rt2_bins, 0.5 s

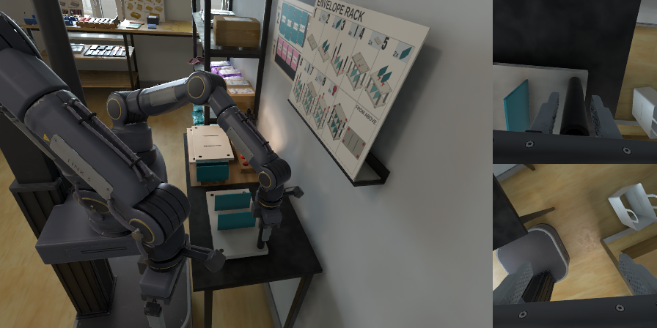R 209 -451 241, 0 0 -100, -33 -95 0, 110. L 469 -211 105, 0 0 -100, 1 -100 0, 40. Base. Camera 250 -751 772, 21 78 -59, 98 -19 9

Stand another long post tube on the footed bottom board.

0 128 128 128 128 128 128 0 128 128 153 128 128 128 163 128 128 128
